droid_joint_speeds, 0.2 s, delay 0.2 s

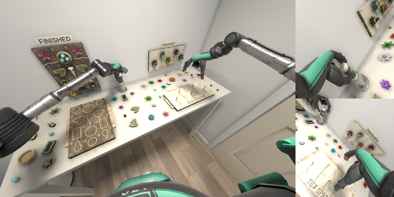R joints 77 70 -66 82 97 -63 -23, 560 -394 181, -1 1 -100, 86 50 0, 96, tips 15 -12 123, 24 105 124, 6 106 125, -10 40 67, -22 39 60. L joints 71 22 -68 70 32 -45 41, 705 43 120, 33 -9 -94, -90 25 -34, 48, tips 15 -16 124, 24 -78 125, 6 -78 125, -10 -40 66, -21 -39 60. Torso joints 300. Base. Head -12 42. Camera 112 -17 496, 68 -15 -72, -21 -98 1

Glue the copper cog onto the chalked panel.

[0.00, 0.00, 0.00, 0.00, 0.00, 0.00, 0.00, 0.00, 0.000, 0.000, 0.000, 0.000, 0.000, 0.000, 0.000, 0.000, 0.000, 0.000, 0.000, 0.000, 0.000, 0.000, 0.000, 0.00, 0.00, 0.00, 0.00, 0.00, 0.00, 0.00, 0.82, 0.000, 0.010, 0.000, 0.001, -0.021, -0.002, -0.002, -0.021, -0.001, 0.000, -0.001, -0.005, -0.001, 0.000, -0.005, 0.000, 0.000, 0.000, 0.00, 0.00, 0.00]
